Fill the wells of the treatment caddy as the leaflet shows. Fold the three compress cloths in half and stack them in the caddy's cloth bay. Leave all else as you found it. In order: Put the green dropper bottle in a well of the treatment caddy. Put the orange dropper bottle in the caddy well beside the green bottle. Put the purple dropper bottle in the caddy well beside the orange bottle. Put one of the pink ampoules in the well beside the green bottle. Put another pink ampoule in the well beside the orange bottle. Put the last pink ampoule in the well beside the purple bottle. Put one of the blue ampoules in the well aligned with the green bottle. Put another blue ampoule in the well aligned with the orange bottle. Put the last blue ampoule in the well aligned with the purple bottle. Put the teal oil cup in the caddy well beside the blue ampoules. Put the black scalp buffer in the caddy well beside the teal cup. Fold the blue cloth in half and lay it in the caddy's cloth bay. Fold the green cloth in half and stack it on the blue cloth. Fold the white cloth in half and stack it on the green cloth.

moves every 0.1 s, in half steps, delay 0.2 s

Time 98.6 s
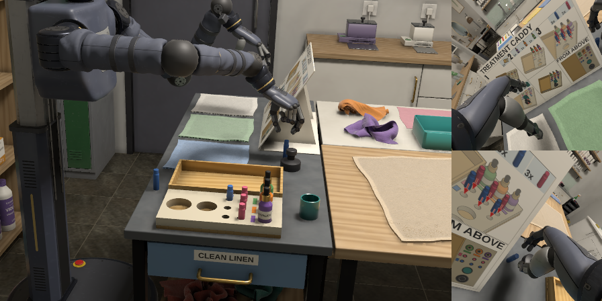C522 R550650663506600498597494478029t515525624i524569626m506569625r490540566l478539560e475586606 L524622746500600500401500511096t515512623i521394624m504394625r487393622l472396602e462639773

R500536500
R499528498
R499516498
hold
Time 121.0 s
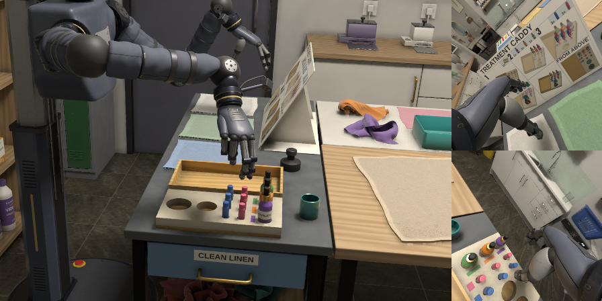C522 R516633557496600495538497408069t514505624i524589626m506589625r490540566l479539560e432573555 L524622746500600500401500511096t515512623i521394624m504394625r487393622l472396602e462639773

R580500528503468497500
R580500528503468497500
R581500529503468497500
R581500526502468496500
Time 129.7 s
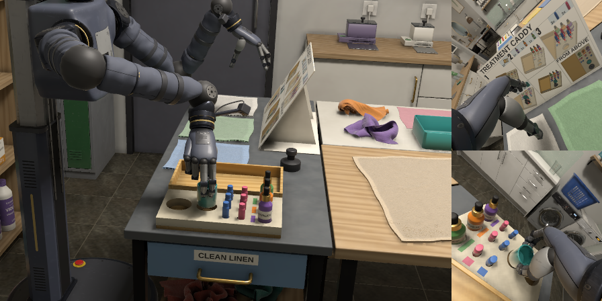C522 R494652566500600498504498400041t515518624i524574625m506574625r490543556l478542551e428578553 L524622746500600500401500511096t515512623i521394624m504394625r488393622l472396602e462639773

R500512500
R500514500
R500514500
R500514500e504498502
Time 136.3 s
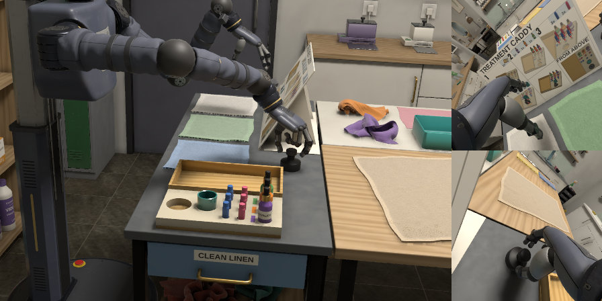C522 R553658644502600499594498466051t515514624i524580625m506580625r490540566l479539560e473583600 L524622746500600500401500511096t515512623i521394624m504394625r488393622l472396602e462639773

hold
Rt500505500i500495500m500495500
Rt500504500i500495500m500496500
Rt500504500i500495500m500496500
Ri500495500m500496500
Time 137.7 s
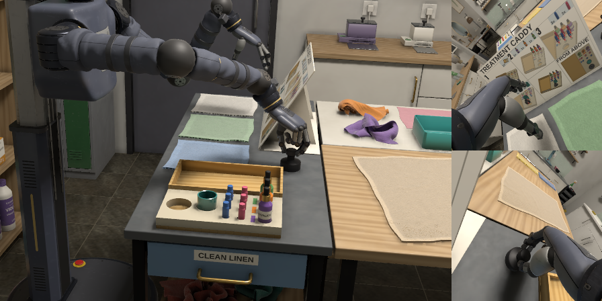C522 R553658644502600499594497466024t515526624i524565625m506566625r490540565l479539559e473583600 L524622746500600500401500511096t515512623i521394624m504394625r487393622l472396602e462639773

Rt502524492i498487496m500488496r500500497
Rt502524492r500500497l501501498
Rt502525492i498487496m500488496r500500497l500500498
Rr500500497l500500498
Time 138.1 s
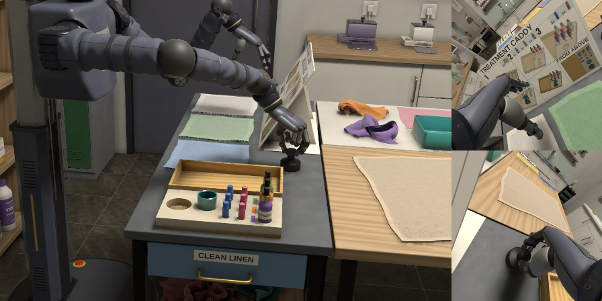C522 R553658644502600499594497466022t515527624i524564625m506565625r490540562l479540556e473583600 L524622746500600500401500511096t515512623i521394624m504394625r487393622l472396602e462639773

R500498500
R500490500t503526491i498487496r500501497l500501498
R500478500
R499468498
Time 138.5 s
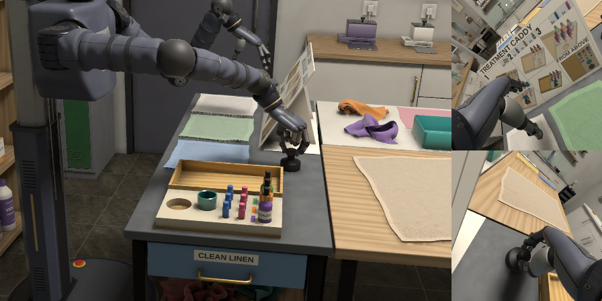C522 R553657644502600499594497466022t515527624i524564625m506565625r491540559l479540554e473583600 L524622746500600500401500511096t515512623i521394624m504394625r488393622l472396602e462639773

R497458500r499501499l500501498
R500450500t503527490i498485495m500487494
R496446498r499501499
R489446493r500501499e491468486
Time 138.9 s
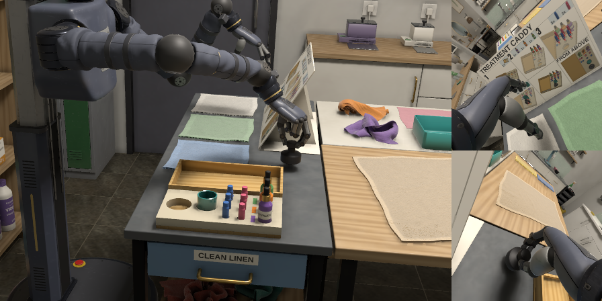C522 R553649644503600499594497466022t515528624i524564625m506565625r490541557l478541551e472579598 L524622746500600500401500511096t515512623i521394624m504394625r487393622l472396602e462639773

R480454485500504500500i497486495r500502499e486464480
R467470473500510500500
R454486463500514500500
R442494455500518500500
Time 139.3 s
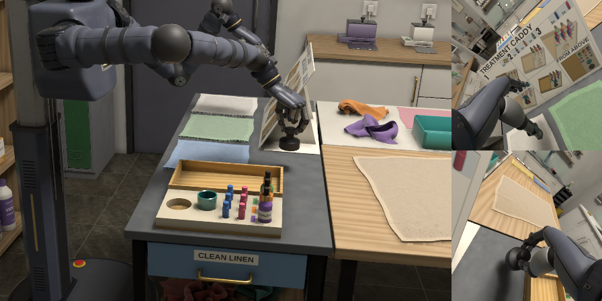C522 R549639641503600499593497463022t515527624i524564625m507565625r490543556l478542551e469572594 L524622746500600500401500511096t515512623i521394624m504394625r488393622l472396602e462639773

R437498451501520502500
R434498448500520503500
R434500448498518501500e466486455
R434500448498518501500
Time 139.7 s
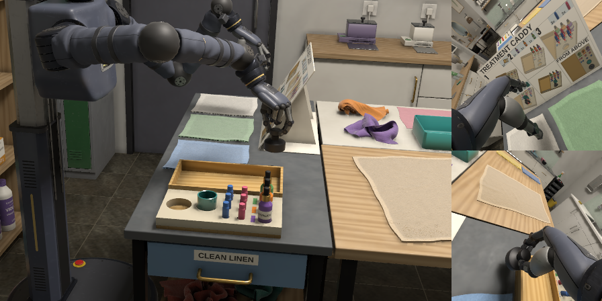C522 R536639630502600499587497451022t515527624i524564625m507565625r490543556l478542551e462570583 L524622746500600500401500511096t515512623i521394624m504394625r487393622l472396602e462639773

R434498448500520500500
R435498450501520502500
R435498450500518503500
R432498449500518503500
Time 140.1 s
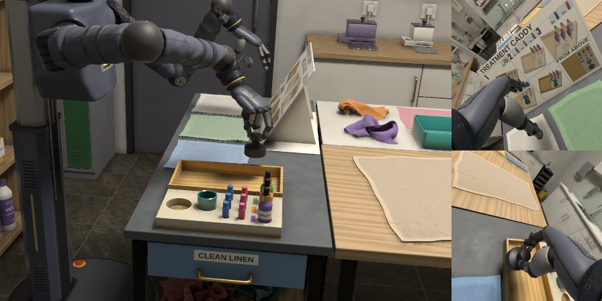C522 R522638619503600499579497439022t515527624i524564625m507565625r490543556l478542551e454569573 L524622746500600500401500511096t515512623i521394624m504394625r488393622l472396602e462639773

R432498449498520501500e454496460
R435500450498520501500e454496463
R435500450500520500500e451502463
R435498450500518500500
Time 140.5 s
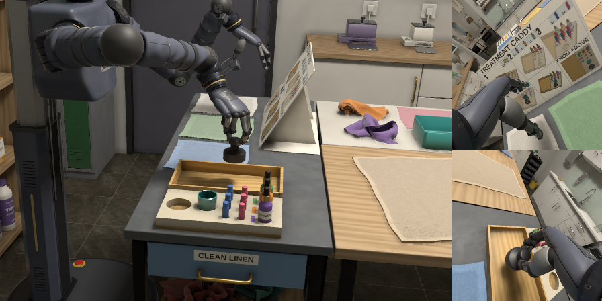C522 R508638608502600498570497428022t515527624i524564625m507565625r490543556l478542551e444569564 L524622746500600500401500511096t515512623i521394624m504394625r488393622l472396602e462639773

R436498447500520503500t504527490
R438500447500522503500
R444500448498520501500
R453500446498514501500
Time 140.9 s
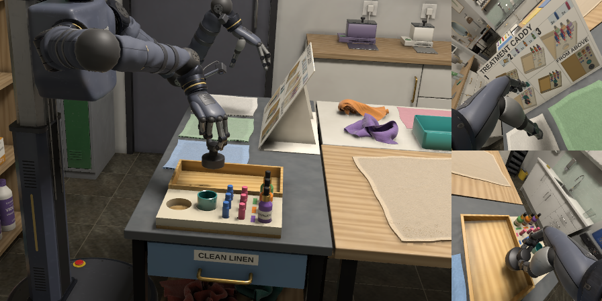C522 R494638597502600498558498419022t516527624i524564625m507565625r490543556l478542551e432571555 L524622746500600500401500511096t515512623i521394624m504394625r487393622l472396602e462639773

R459502443500510500500
R465504441500508500500
R469504440500508500500e434516479
R472502438498510501500
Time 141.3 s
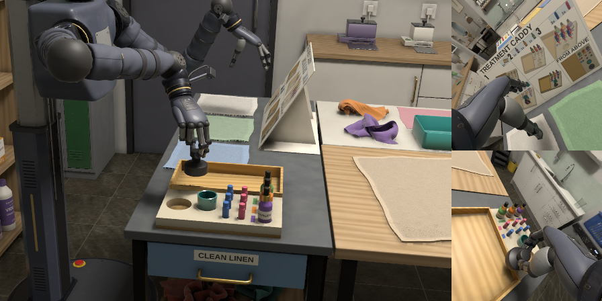C522 R485638585502600498551497414022t516527624i524564625m507565625r490543556l478542551e418576549 L524622746500600500401500511096t515512623i521394624m504394625r488393622l472396602e462639773

R476502439498510501500
R477506444500508500500
R482512453500506500500
R485520466500504500500
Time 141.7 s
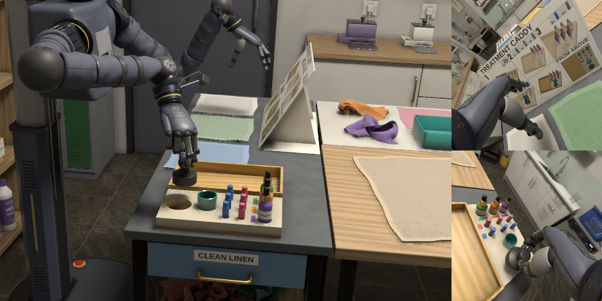C522 R479639572501600498545497411022t516527624i524564625m507565625r490543556l478542551e404580546 L524622746500600500401500511096t515512623i521394624m504394625r487393622l472396602e462639773

R492528481
R496532493
R502530499
R500522500
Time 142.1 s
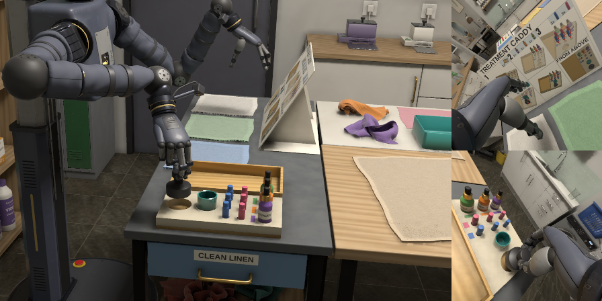C522 R477645567501600498543498410022t516527624i524564625m507565625r490543556l478542551e400583545 L524622746500600500401500511096t515512623i521394624m504394625r488393622l472396602e462639773

R500512500
R498504501500502500500
hold
hold
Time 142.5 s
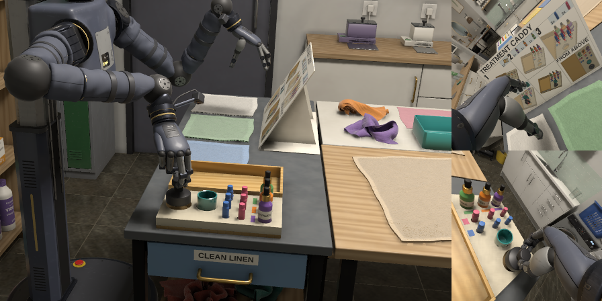C522 R477648567501600498543497410022t516527624i524564625m507565625r490543556l478542551e401583546 L524622746500600500401500511096t515512623i521394624m504394625r487393622l472396602e462639773

R500500500
R501502502498500501500
R501504504496500501500
R501506504496500501500
R501506502
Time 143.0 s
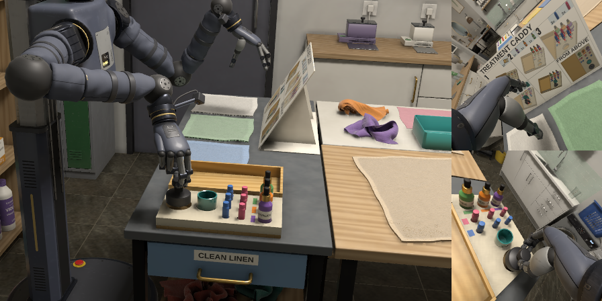C522 R477649567501600497543497410022t516527624i524564625m507565625r490543556l478542551e403583546 L524622746500600500401500511096t515512623i521394624m504394625r487393622l472396602e462639773

R501506502
R500506500
R500508500
R500512500
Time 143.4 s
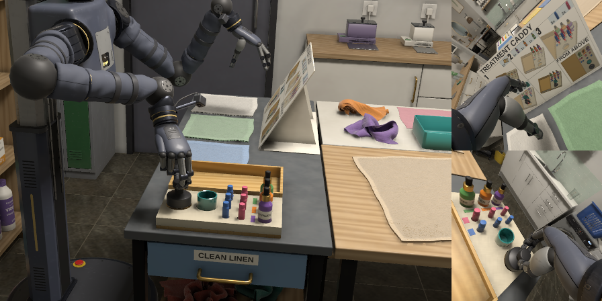C522 R478650568500600495543496410022t516527624i524564625m507565625r490543556l478542551e404583546 L524622746500600500401500511096t515512623i521394624m504394625r488393622l472396602e462639773

R498514501
R498514501
R500514500
R500512500
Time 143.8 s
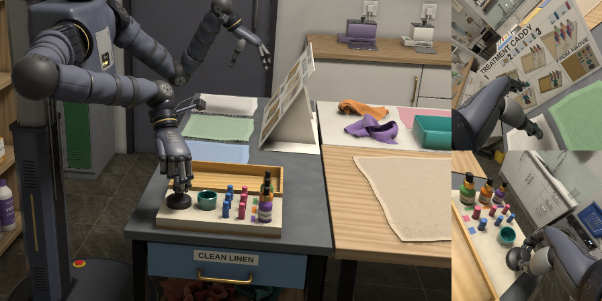C522 R477653568500600495543496410022t516527624i524564625m507565625r490543556l478542551e405583546 L524622746500600500401500511096t515512623i521394624m504394625r488393622l472396602e462639773

R500510500
Re499506498
hold
hold
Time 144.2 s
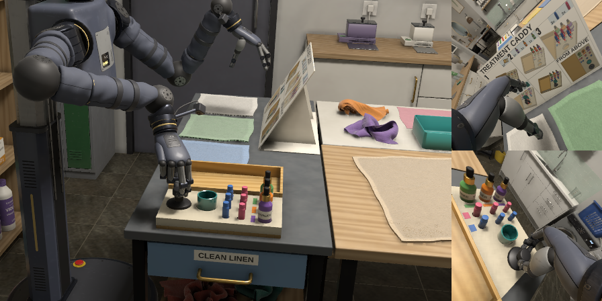C522 R478655568500600495543496410022t516528624i524564625m507565625r490543556l478542551e405584546 L524622746500600500401500511096t515512623i521394624m504394625r488393622l472396602e462639773

hold
Rt502514496i499493498m499493498
Rt501500500i500499500m500499500
Rt500499500i500501500m500501500
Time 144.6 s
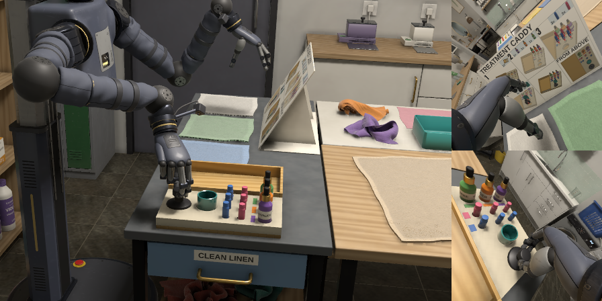C522 R478655568500600495543496410022t516527624i524564625m507565625r490543556l478542551e405584546 L524622746500600500401500511096t515512623i521394624m504394625r488393622l472396602e462639773

Rt500498500i500503500m501503500
Rt500497500i500504500m500504500
Rt500493500i500508500m500508500r500499502l500499501
Rt500490500i499510500m500511500r500496504l501497503
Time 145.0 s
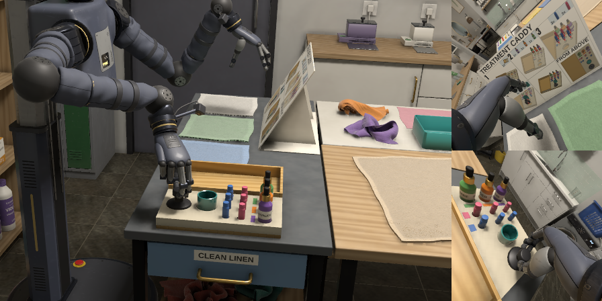C522 R478655568500600496543496410029t516525624i524568626m507569625r490543556l478542551e405584546 L524622746500600500401500511096t515512623i521394624m504394625r487393622l472396602e462639773

R500500500t500493500m500507500r500499505l501498505
Rr500499503
Rr500501504l500500502
Rr500501503l500500502
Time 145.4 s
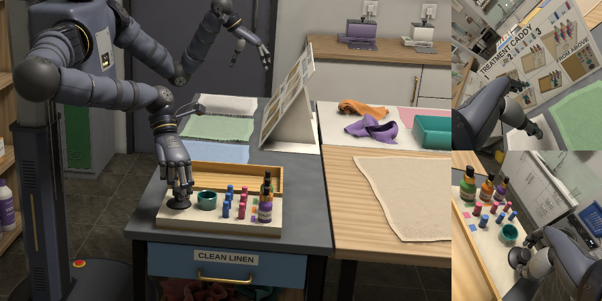C522 R478655568500600495543496410047t516516624i524577626m507578625r490541561l479539555e405584546 L524622746500600500401500511096t515512623i521394624m504394625r487393622l472396602e462639773

Rr500501503
Rt499500500r500500502l500500502
hold
Rr500499501l500500502
Rr500499501
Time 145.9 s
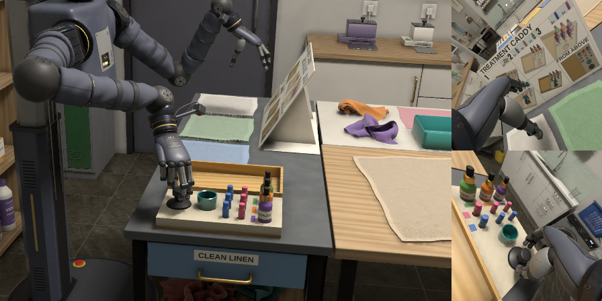C522 R478655568500600495543496410047t515515624i524577626m507578625r490541565l478539559e405584546 L524622746500600500401500511096t515512623i521394624m504394625r488393622l472396602e462639773

Li501500500r500508501l500501501
Rr500499501 Li502500500m501500500r500538496l502520507
Rl501500500 Li502500500m502500500r502563471l505552498
Lr502552451l507562471
Lr502525452l505540452
Lr501504474l502512464
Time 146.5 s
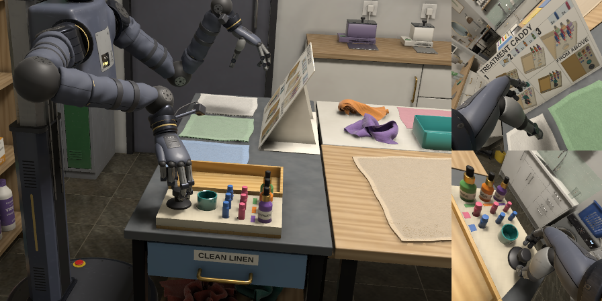C522 R478655568500600495543496410047t515515624i524577626m507578625r490540566l479539559e405584546 L524622746500600500401500511096t515512623i523395624m505394625r488448605l475436606e462639773

Ll500499483
hold
R500496500 L499500498t500492501i500511501m500508500r500500498l500500497
R500486500 L496502493t500488501i500515501m500512500r500500499e496498508
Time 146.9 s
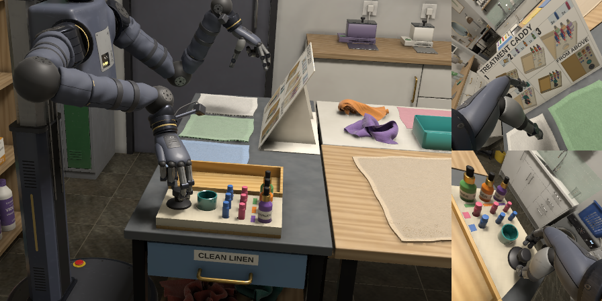C522 R478655568500600495543496410047t515515624i524577626m507578625r490540566l479539559e405584546 L524622746500600500401500511096t515512623i523394624m506394625r490460567l478461561e462639773

R500474500 L493506485t500488501i501513500m500512500e494496515
R498462501 L489508478497502500500t500488500i501511500m500512500e492496519
R501450507t500495500i500506500m499505500 L486510470t500489500i500505500m500512500e491496520
R504442520 L482510463497502500500t500495500i500505500m500505500e491496518
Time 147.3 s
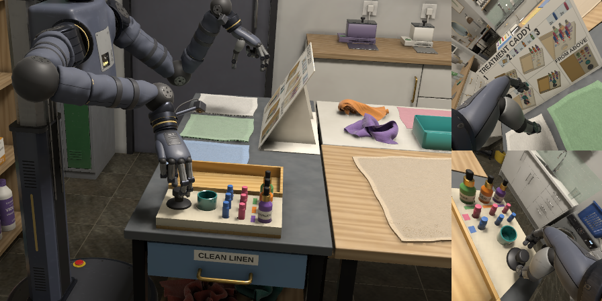C522 R478652568500600495543496410047t515515624i524578626m507578625r490540566l479539559e403584546 L523623744500600500401500511077t515500624i524410625m506406625r490460566l478461560e461638776

R505452532500492500500m500504500 L479514455497504500500i500501500e491496518
R506474539500478500500 L477518447494504499500t500493500i500504500m500502500r500500499e492492519
R508492548502470499500 L474520443494504499500t500497500i500501500r500499500e494488521
R510498559503468497500 L472518440494504499500t500493500i500504500m500504500r500500499e498486520
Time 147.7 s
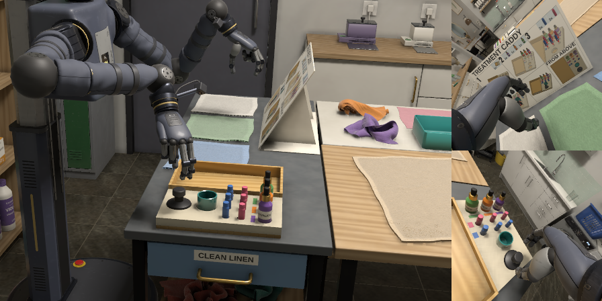C522 R478641573501600496546496412057t515511624i524583626m506583625r490540566l479539559e404582546 L519626735500600498401501514063t515492624i524416625m506414625r490460566l478461560e459637780

R512502568503468497500 L473518439494504499500t500501500i500499500m500501500r500500501e503484516
R513504572502468499500 L473520439494504499500t500502500i500499500e506486508
R514504574503466500500 L475520441496504501500e508500491
R513502572503466500500 L473520439496506501500
